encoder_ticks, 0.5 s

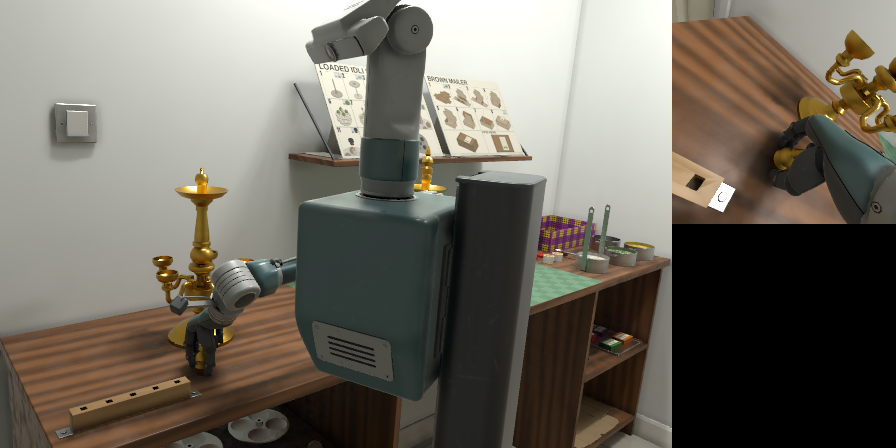R joints 60 47 -84 121 28 -89 95, 488 -124 17, 0 1 -100, 94 -35 -1, 36, tips 15 22 124, 23 72 125, 6 73 125, -10 40 66, -21 39 59. Torso joints 678. Base. Camera -235 632 534, 48 -85 -21, -86 -50 5
2736,2587,1095,3425,2369,1030,3134,36,15,22,124,23,72,125,6,73,125,-10,40,66,-21,39,59,678,0,0,2048

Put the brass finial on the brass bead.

2734,2588,1094,3425,2366,1032,3134,31,15,25,124,23,69,126,6,70,125,-10,41,67,-21,38,60,678,0,0,2048
